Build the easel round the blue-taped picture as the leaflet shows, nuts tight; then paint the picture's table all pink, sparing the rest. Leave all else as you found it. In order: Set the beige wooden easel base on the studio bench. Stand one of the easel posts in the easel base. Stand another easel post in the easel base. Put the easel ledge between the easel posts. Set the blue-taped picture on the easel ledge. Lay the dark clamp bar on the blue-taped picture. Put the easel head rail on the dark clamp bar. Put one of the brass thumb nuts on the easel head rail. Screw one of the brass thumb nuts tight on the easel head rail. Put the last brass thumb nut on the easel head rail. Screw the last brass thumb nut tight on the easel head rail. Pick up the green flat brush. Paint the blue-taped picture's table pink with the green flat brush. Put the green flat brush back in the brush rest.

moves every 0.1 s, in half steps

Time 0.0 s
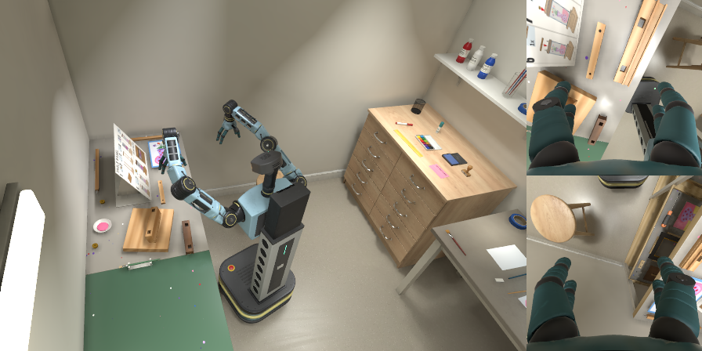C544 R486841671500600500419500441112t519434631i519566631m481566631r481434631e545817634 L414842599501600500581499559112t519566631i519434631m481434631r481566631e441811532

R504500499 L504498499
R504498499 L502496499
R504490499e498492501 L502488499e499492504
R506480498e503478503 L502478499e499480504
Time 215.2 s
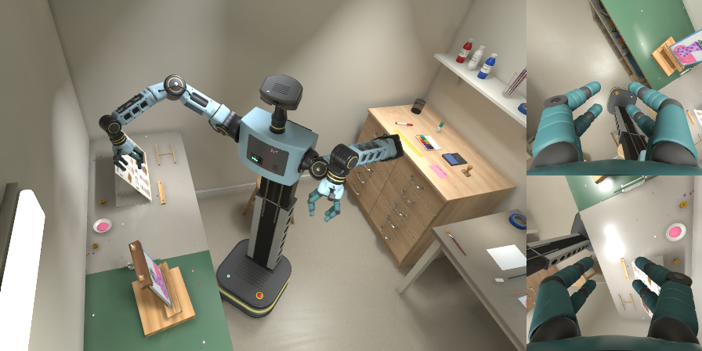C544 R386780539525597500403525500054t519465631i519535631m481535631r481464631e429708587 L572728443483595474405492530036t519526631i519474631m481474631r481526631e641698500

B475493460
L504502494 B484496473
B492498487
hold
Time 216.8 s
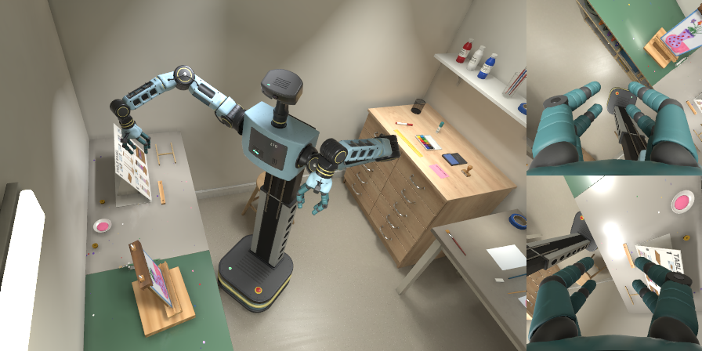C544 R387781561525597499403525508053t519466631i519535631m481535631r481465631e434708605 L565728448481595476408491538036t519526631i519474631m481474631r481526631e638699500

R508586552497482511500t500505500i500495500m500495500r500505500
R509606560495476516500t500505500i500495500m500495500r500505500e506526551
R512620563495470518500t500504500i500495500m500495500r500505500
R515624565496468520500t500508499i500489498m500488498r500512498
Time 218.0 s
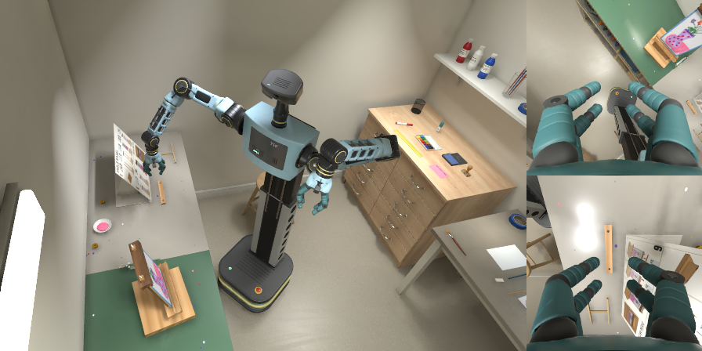C544 R393846590501600500405501469037t519473631i519526631m481526631r481474631e433735623 L565728448481595476408491538036t519526631i519474631m481474631r481526631e638698500

R511634541
R512632538
R512610530
R509584522
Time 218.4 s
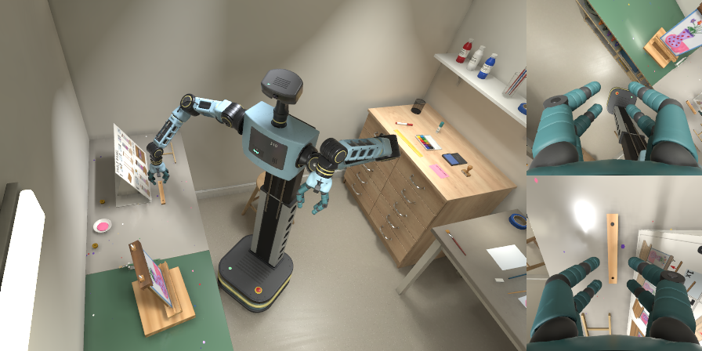C544 R395869596501600499405501469037t519473631i519526631m481526631r481474631e440761628 L565728448481595476408491538036t519526631i519474631m481474631r481526631e638698500

R506546513
R502520508
hold
hold
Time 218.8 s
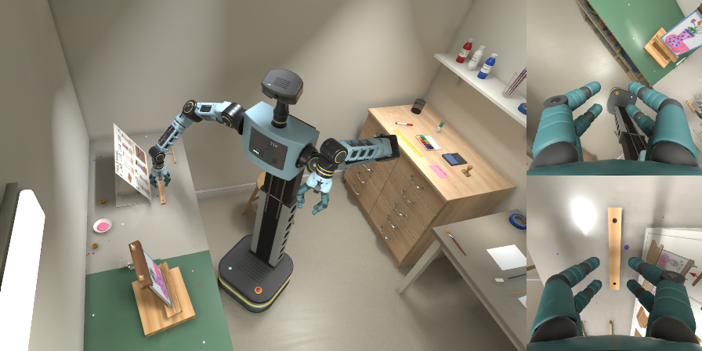C544 R395876597500600500405500469037t519473631i519526631m481526631r481474631e442767627 L565728448481595476408491538036t519526631i519474631m481474631r481526631e638698500

hold
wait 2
R502512499
R502526499
R502544499
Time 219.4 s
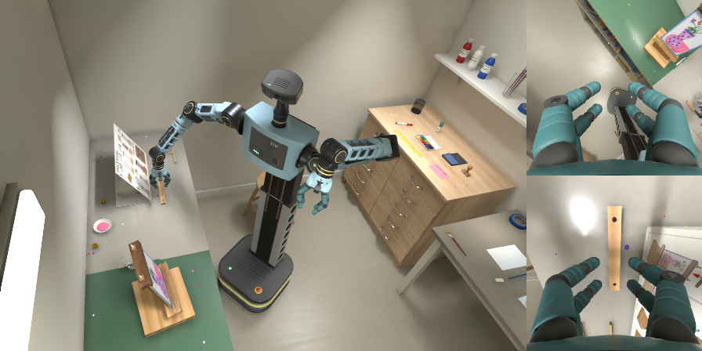C544 R395878597500600500405500469037t519473631i519526631m481526631r481474631e442769626 L565728448481595476408491538036t519526631i519474631m481474631r481526631e638698500

R500554500
R500560500501502502500
R502560499
R502550499
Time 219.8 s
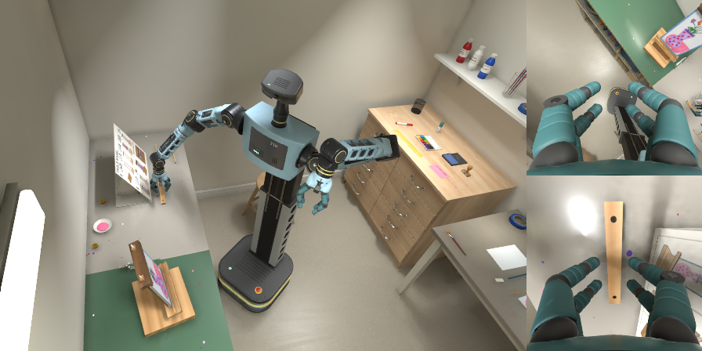C544 R395888597501600500405501470037t519473631i519526631m481526631r481474631e445780620 L565728448481595476408491538036t519526631i519474631m481474631r481526631e638698500

R502538499
hold
R503508501
hold
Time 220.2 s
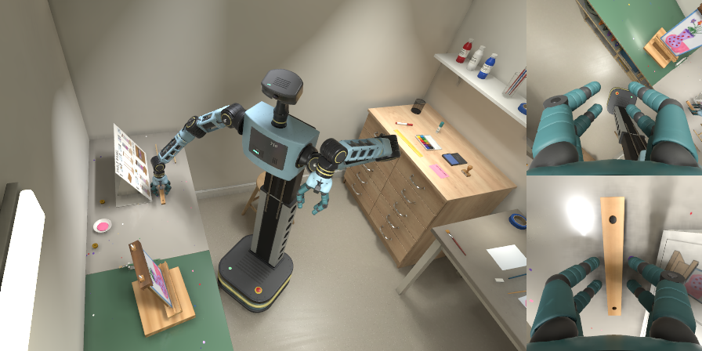C544 R395893597500600500405500470037t519473631i519526631m481526631r481474631e446784616 L565728448481595476408491538036t519526631i519474631m481474631r481526631e638698500

hold
hold
Rt500506500i500494500m500494500r500506500
R500500500t500512500i500488500m500488500r500512500
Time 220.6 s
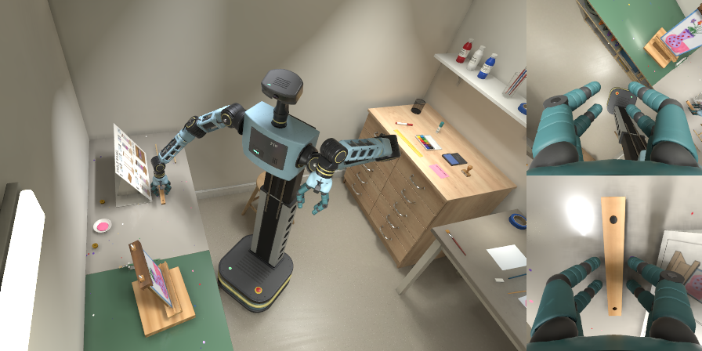C544 R395893597500600500405500470032t519476631i519524631m481524631r481476631e446784616 L565728448481595476408491538036t519526631i519474631m481474631r481526631e638698500

Rt500513500i500488500m500488500r500512500
Rt500504499i500495499m500495499r500505499
Rt500512495i500482493m500481492r500518493
Rt500522489i500467482m500467481r500532482
Rt500528484i500460473m500460473r500540473
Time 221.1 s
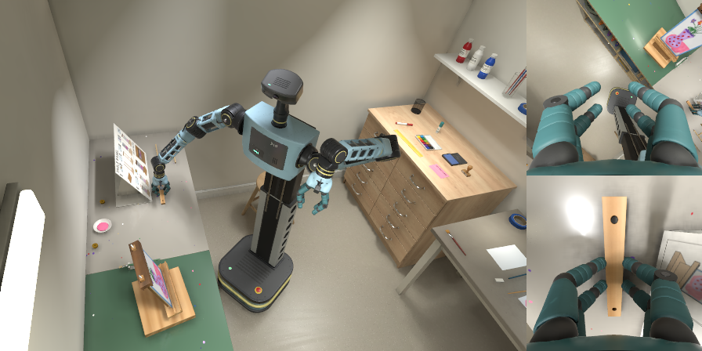C544 R395893597500600500405500470018t519483631i519518631m481517631r481483631e446784615 L565728448481595476408491538036t519526631i519474631m481474631r481526631e638698500

Rt500526485r500539474
Ri500461474m500461474r500538475
Rt500525486
hold
hold
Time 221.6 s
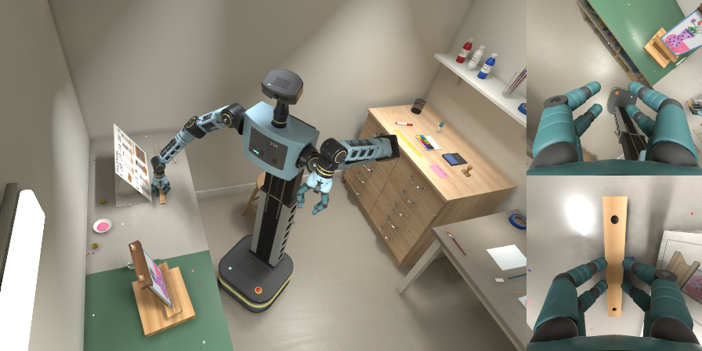C544 R395893597500600500405500470017t519484630i519517631m481517631r481484630e446784615 L565728448481595476408491538036t519526631i519474631m481474631r481526631e638698500

R501468502
R501440502
R503418501
R504420501
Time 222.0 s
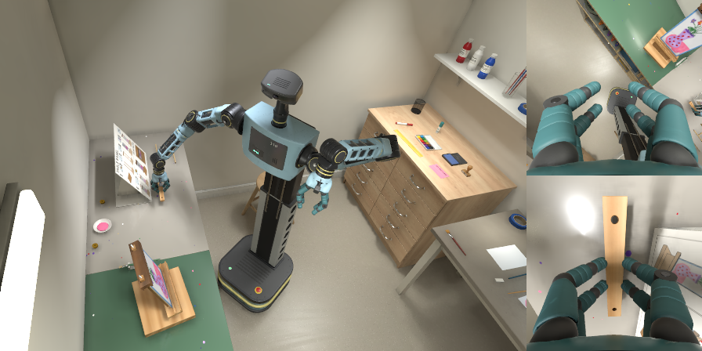C544 R395885597499600500405499470017t519484630i519517631m481517631r481484630e445777622 L565728448481595476408491538036t519526631i519474631m481474631r481526631e638698500

R504442501
hold
hold
hold
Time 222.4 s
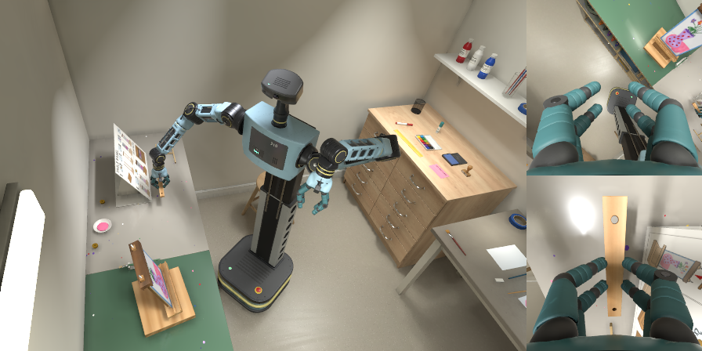C544 R395878597500600500405500470017t519484630i519517631m481517631r481484630e443770626 L565728448481595476408491538036t519526631i519474631m481474631r481526631e638698500

hold
hold
B504504501
Rt499525487 B511510503
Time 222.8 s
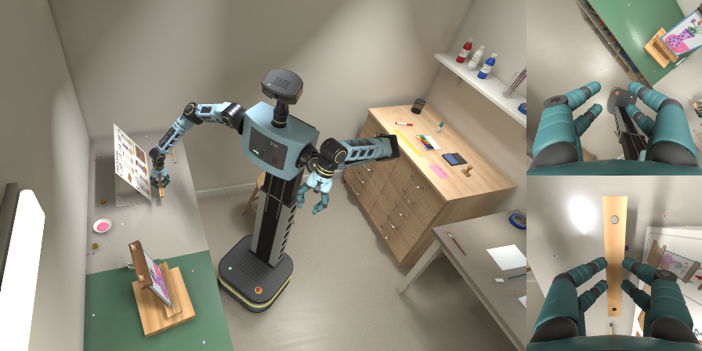C544 R395878597500600500405500470017t519484630i519517631m481517631r481484630e443770625 L565728448481595475408492538036t519526631i519474631m481474631r481526631e638698499

B519517505
B527524507
B534531509
B540536510
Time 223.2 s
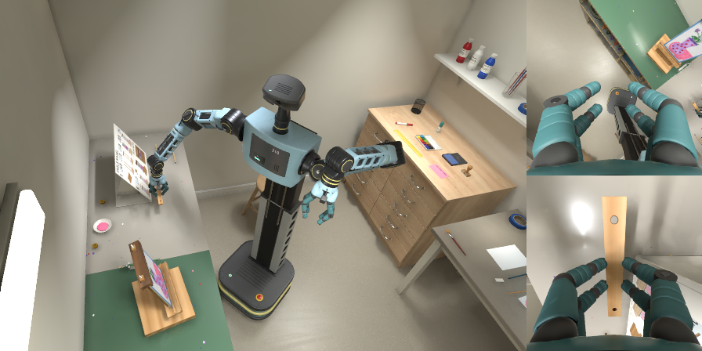C544 R396878579500600500405500468017t518484630i519517631m481517631r481484630e443770608 L569728434482595475407491536036t519526631i519474631m481474631r481526631e641699486

B544540511
B547543512
B549545513
B550546513
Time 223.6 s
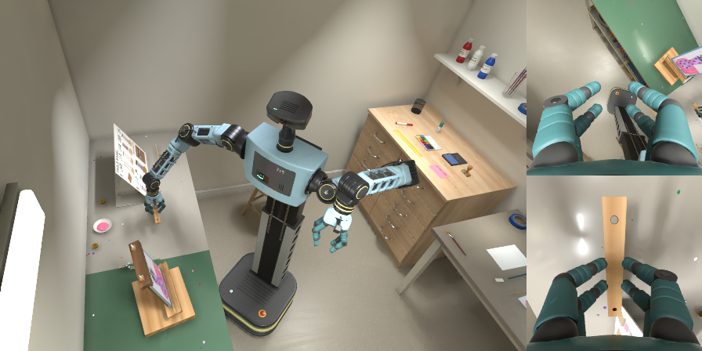C544 R398878547500600500407500465017t518484630i519517631m481517631r481484630e444770578 L576728407483595475406491533036t519526631i519474631m481474631r481526631e646698463

B550545513
B548544512
B545541512
B540537511
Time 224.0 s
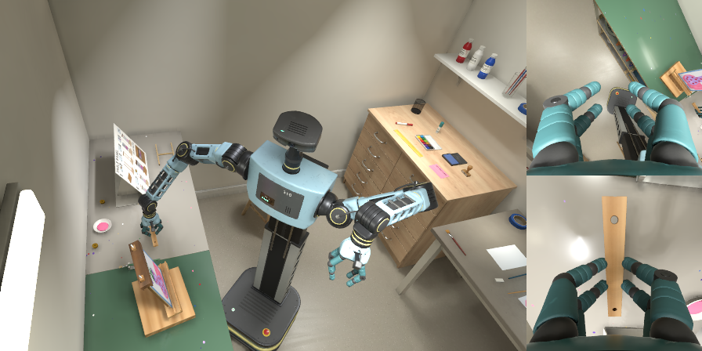C544 R402878512500600500408500461017t518484630i519517631m481517631r481484630e446770546 L585728379483595474405491529036t519526631i519474631m481474631r481526631e652698439

B535531509
Rt500524488i500460473 B529526507
B521519505
B513512503
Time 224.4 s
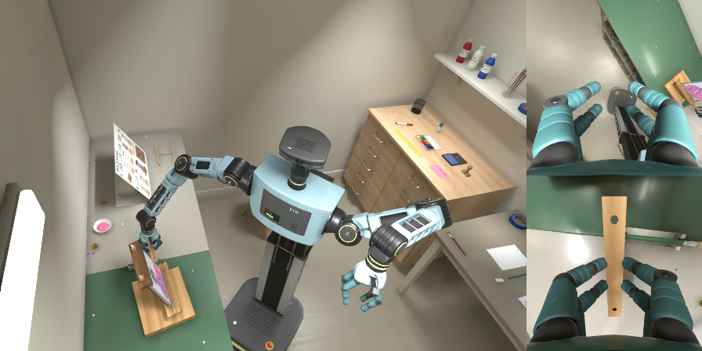C544 R405878492500600501409500459017t518484630i519517631m481517631r481484630e448770527 L591728363484595474404491527036t519526631i519474631m481474631r481526631e657699424

hold
hold
hold
R504468507 B500500500
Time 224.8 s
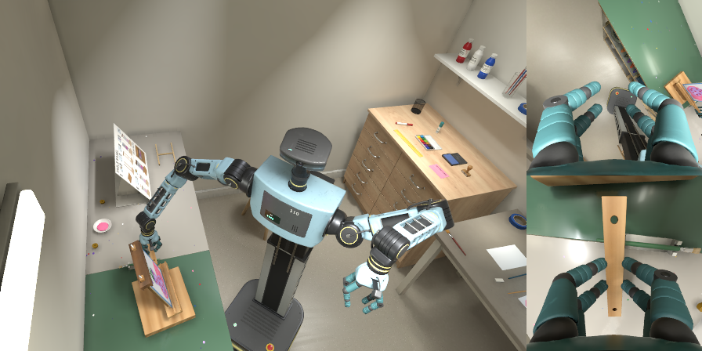C544 R405878491500600500409500459017t518484630i519517631m481517631r481484630e449770525 L591728363484595474404491527036t519526631i519474631m481474631r481526631e657699423

R513432506
R521392506
R533370498499498498500e438292446
R539356491e454280416
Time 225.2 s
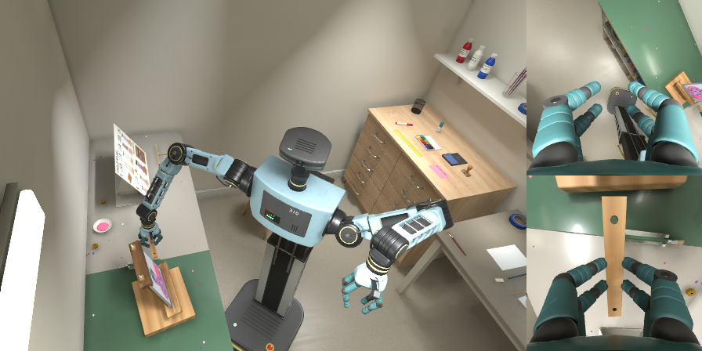C544 R407862491499600500409499458017t518484630i519517631m481517631r481484630e441746524 L591728362484595474404491527036t519526631i519474631m481474631r481526631e657698422

R537350492501500497500
R533348491503504497500
R532350481504502494500
R534354468505500490500e549390495
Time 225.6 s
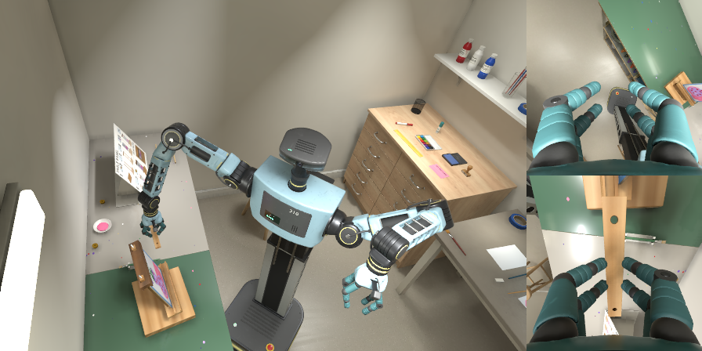C544 R413836488499600501409500459017t518484630i519517631m481517631r481484630e442714513 L591728362484595474404492527036t519526631i519474631m481474631r481526631e657699422

R532358456504500486500e551410500
R528362443505500484500
R523366429506498481500
R521374417508498480500e519478506
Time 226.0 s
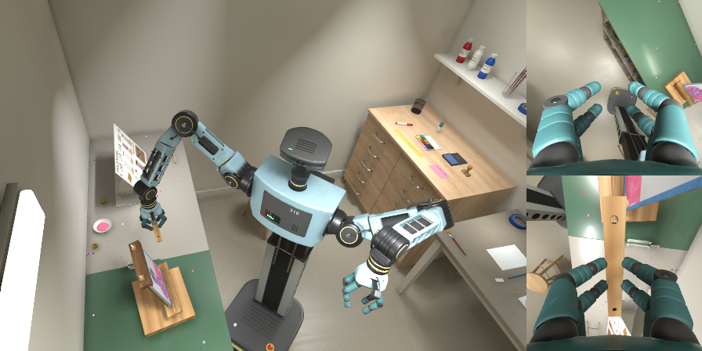C544 R418811479507600504409508459017t518484630i519517631m481517631r481484630e451700513 L591728362484595474404491527036t519526631i519474631m481474631r481526631e657698422

R516380407510498478500
R510392396508498479500
R504404383508498480500e467524452
R494424372505498484500
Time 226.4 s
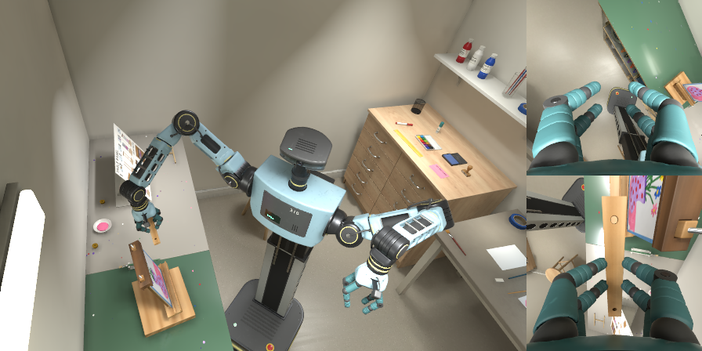C544 R420791461518598509412521458017t518484630i519517631m481517631r481484630e449700509 L591728362484595474404491527036t519526631i519474631m481474631r481526631e657698422

R483446363505498488500e454540405
R471478358e455550388
R464504362e463560380
R463522388e474562395
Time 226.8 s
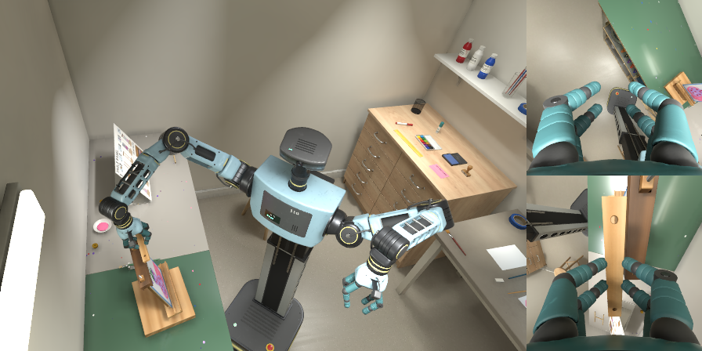C544 R415785436524596513413527458017t518484630i519517631m481517631r481484630e442708490 L591728362484595474404491527036t519526631i519474631m481474631r481526631e657698422

R470526421
R484518459
R495508485
Rt501524489i499460472m499460473r499538475
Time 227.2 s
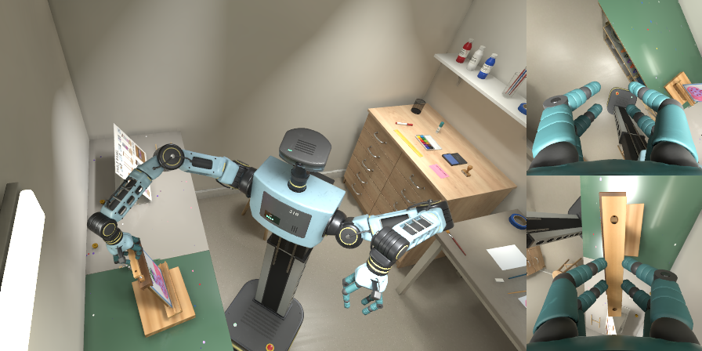C544 R411789426524596512413527458017t518484630i519517631m481517631r481484630e440714480 L591728362484595474404491527036t519526631i519474631m481474631r481526631e657699423

hold
hold
hold
hold
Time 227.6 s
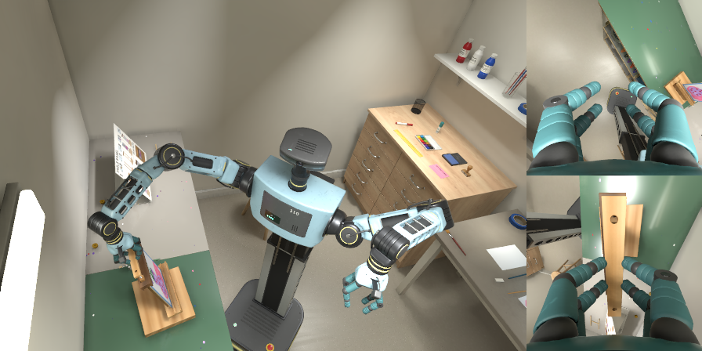C544 R411789426524596512413526458017t519484630i519517630m481517631r481484630e440714480 L591728362484595474404491527036t519526631i519474631m481474631r481526631e657699422

R506506498499500498500
R510510497
R510510497
hold
